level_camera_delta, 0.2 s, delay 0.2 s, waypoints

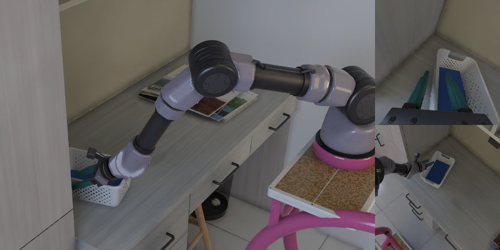R -286 1112 1470, -73 58 36, 24 -27 93, 40. Camera 1199, 2 52 85, 100 -5 0

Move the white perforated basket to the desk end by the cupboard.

R540430480501500500540
